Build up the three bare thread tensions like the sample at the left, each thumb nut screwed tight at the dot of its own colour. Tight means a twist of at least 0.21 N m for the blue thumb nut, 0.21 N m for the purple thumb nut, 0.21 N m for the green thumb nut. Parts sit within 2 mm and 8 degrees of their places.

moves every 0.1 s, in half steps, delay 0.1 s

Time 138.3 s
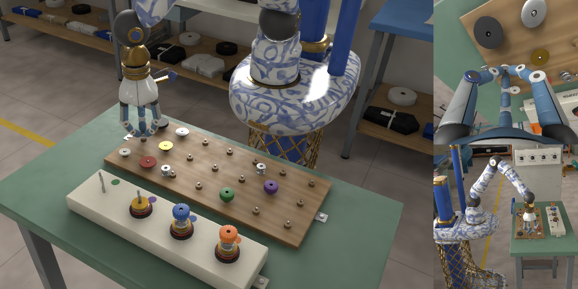C538 R460639447500600500515500401011t500487647i512506647m488506647e518527475

R508438428
R512454408
R513466396
R514472394
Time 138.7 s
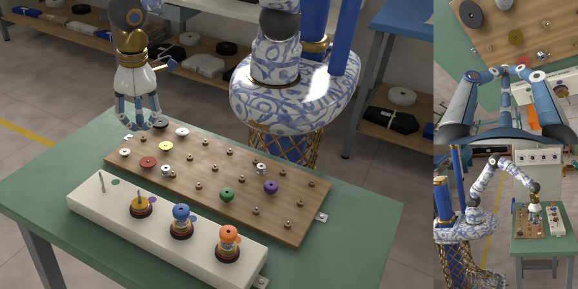C538 R462626433500600500515500401011t500487647i512506647m488506647e522527473

R512480395
R514484394
R514490394
R514496394e492562442
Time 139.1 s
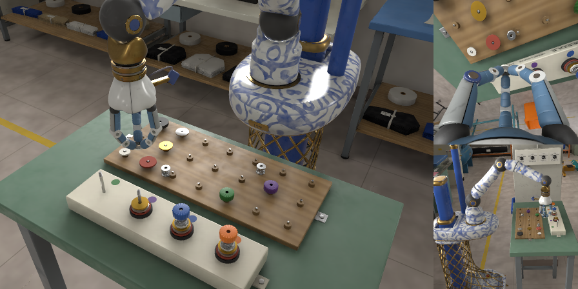C538 R465621409500600501515501401011t500487647i512507647m488506647e521535463

R512502404498500501500
R510508418
R506512446
R503514470
